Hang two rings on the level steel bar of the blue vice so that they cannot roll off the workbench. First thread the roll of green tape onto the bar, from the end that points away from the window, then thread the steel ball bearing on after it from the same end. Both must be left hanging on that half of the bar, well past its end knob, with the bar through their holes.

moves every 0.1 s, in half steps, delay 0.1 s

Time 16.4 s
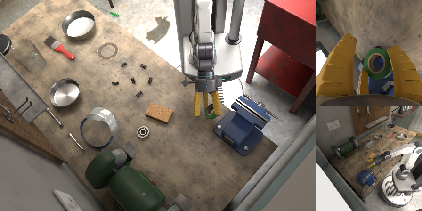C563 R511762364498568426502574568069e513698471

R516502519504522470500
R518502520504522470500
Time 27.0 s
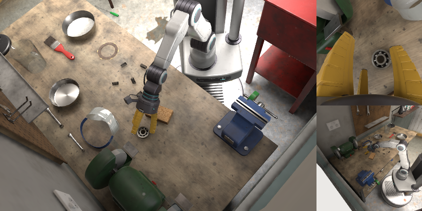C563 R442766350462567436442537573075e497704444

R503498499
hold
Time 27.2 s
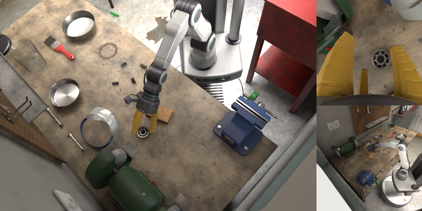C563 R442766350462567436442537573075e497704444

R500500500
hold
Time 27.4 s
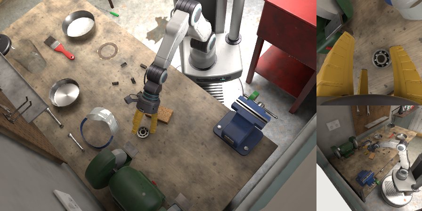C563 R442766350462567436442537573075e497704444

hold
R496516495
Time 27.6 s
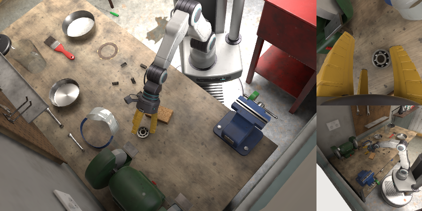C563 R442766350462567436442537573075e497704444

R494532491
R492536490
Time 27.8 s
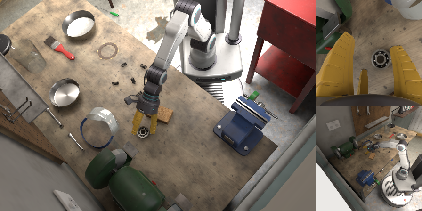C563 R441768350462567436442537573075e496704443

R494530494
R496526495
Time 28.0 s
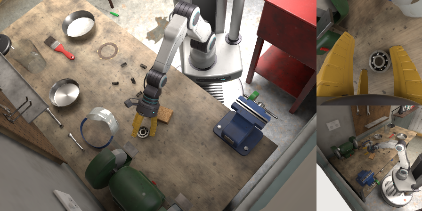C563 R441772349462567436442537573075e495705441

R497522493
R498512496
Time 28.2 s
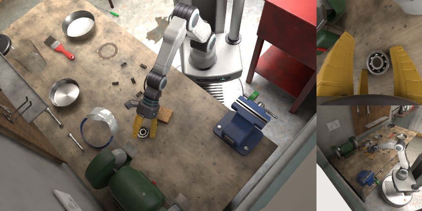C563 R440775348462567436442537573075e494706440

R498506499500500500497
R498506499500500500490
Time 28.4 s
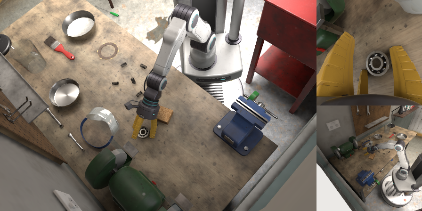C563 R440775348462567436442537573075e494706439

R498506499500500500490
R499506497500500500490
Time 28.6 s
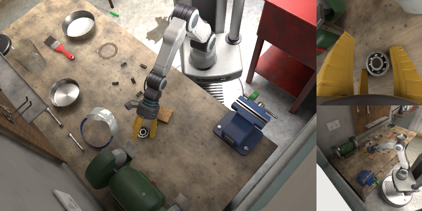C563 R440775348462567436442537573075e494706439

hold
hold
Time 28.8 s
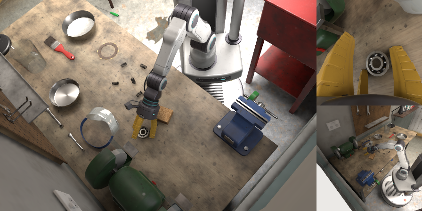C563 R440775348462567436442537573073e494706439

R499504497500500500474
hold
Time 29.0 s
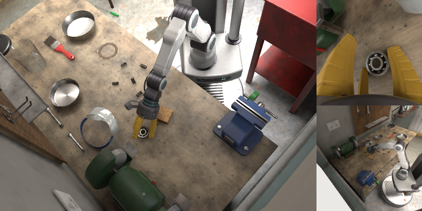C563 R440775348462567436442537573067e494706439

hold
hold
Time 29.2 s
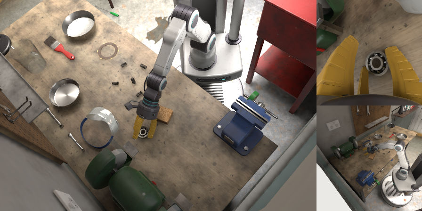C563 R440775348462567436442537573060e494706439

hold
hold
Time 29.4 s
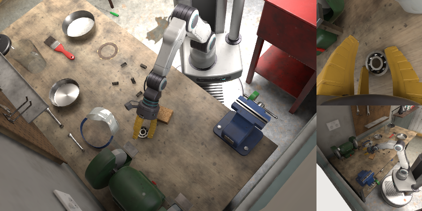C563 R440775348462567436442537573059e494706439

hold
R506486501498502496500
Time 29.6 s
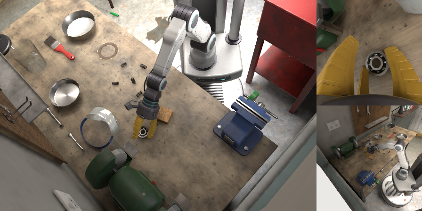C563 R440775348462567436443537573059e494706439

R516466505495506492500
R527440509492510486500
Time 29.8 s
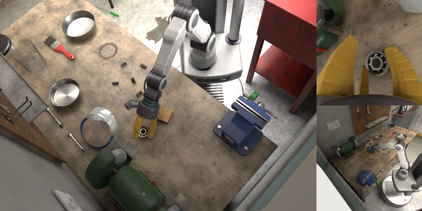C563 R441774349463567436444539573059e494706440

R535428516490514482500
R543430522487518478500
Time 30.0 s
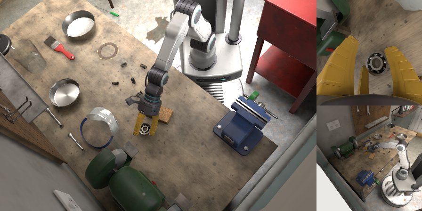C563 R444767350463567435450544574059e496704443

R549444523488520474500
R552462522489520472500
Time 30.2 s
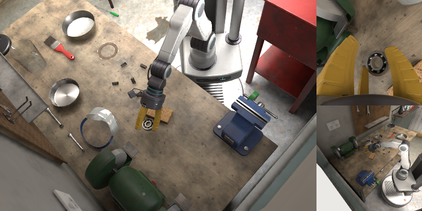C563 R449759353465567434459552575059e500702448

R552478522486520473500
R552492522486520473500
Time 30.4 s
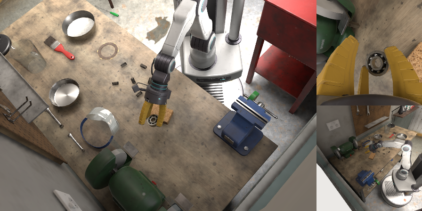C563 R454756355467568434471559575059e503700452

R552498522487520471500
R555500522490518470500
